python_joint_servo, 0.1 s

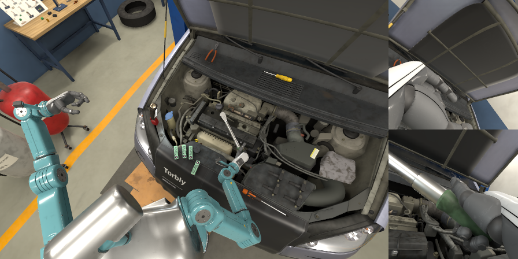R joints -38 27 22 118 -40 -63 114, 256 -603 935, 45 -46 -76, -1 -86 51, 0, tips 66 99 72, 22 37 74, 5 33 63. L joints 97 1 -2 23 97 -99 27, 531 39 1460, -73 -68 -1, -68 73 0, 25, tips 15 -19 124, 15 -74 125, 6 -43 74. Torso joints 397. Base. Camera -33 -241 2006, 46 -13 -88, -38 -92 -7
right.servo_j([-0.668, 0.473, 0.384, 2.054, -0.690, -1.092, 1.986])
right.gripper.move(0.000)
right.move_thumb(0.066, 0.099, 0.072)
right.move_index(0.022, 0.037, 0.074)
right.move_middle(0.005, 0.033, 0.063)
left.servo_j([1.701, 0.021, -0.042, 0.406, 1.696, -1.733, 0.471])
left.gripper.move(0.025)
left.move_thumb(0.015, -0.019, 0.124)
left.move_index(0.015, -0.074, 0.125)
left.move_middle(0.006, -0.043, 0.074)
torso.move(0.397)
base.move(0.000, 0.000, 0.000)

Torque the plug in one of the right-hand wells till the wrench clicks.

right.servo_j([-0.747, 0.595, 0.462, 2.047, -0.520, -1.039, 1.875])
right.move_thumb(0.064, 0.096, 0.080)
right.move_index(0.022, 0.037, 0.066)
right.move_middle(0.005, 0.039, 0.055)
left.servo_j([1.724, 0.020, -0.045, 0.351, 1.693, -1.736, 0.440])
left.move_middle(0.006, -0.044, 0.073)
